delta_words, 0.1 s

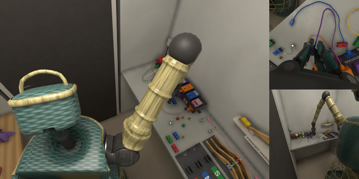R 321 1046 664, 0 100 -1, 38 1 92, 13. Base. Camera 1180, 5 81 58, 100 -6 0

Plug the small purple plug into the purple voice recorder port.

R right 9 down 1 away 32 tipaway 1 ccw 9 close 13 B500500500
